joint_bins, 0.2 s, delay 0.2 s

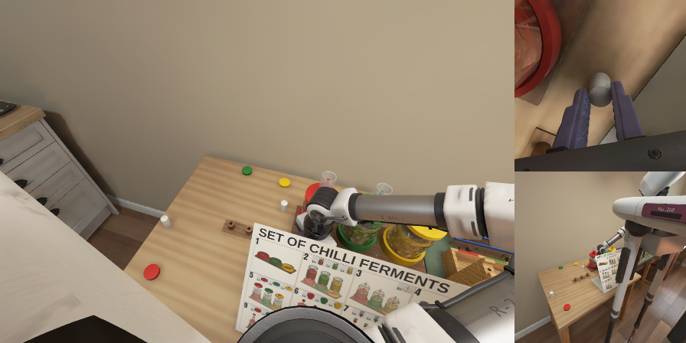R joints 46 114 -120 136 -94 53 -61, 558 57 43, 1 -1 -100, -56 -83 0, 22. Torso joints 678. Base. Camera 239 41 670, 59 35 -73, 51 -86 0

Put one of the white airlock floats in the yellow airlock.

142 127 149 131 140 143 118 40 128 128 128 128
